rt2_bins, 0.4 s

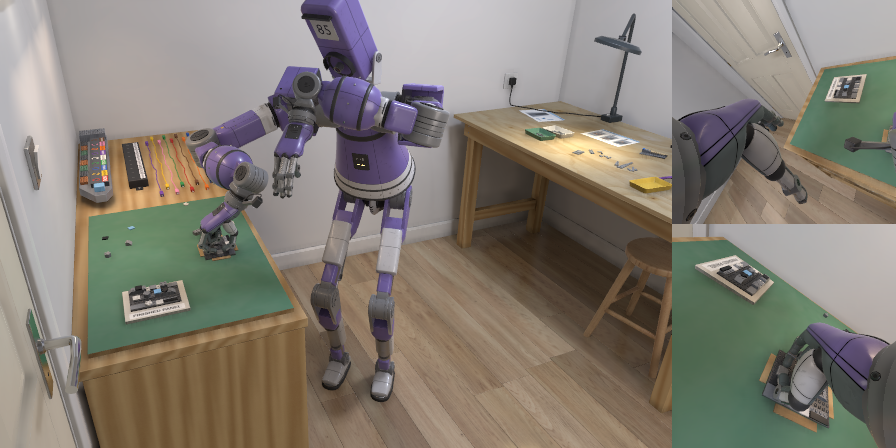R 528 -250 16, 2 2 -100, 60 -80 -1, 4, tips 18 33 106, 19 59 108, 7 45 63, -10 42 56. L 532 -39 250, 0 0 -100, -100 0 0, 96, tips 15 12 123, 21 -106 124, 4 -106 125, -13 -107 122. Base. Camera 1662 457 766, -84 -28 -46, -31 95 0

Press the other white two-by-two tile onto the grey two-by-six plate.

0 129 127 127 128 128 128 255 128 128 128 128 128 128 128 128 128 128 128 128 128 128 128 128 128 128 0 128 128 128 128 128 128 128 128 128 128 128 128 128 128 128
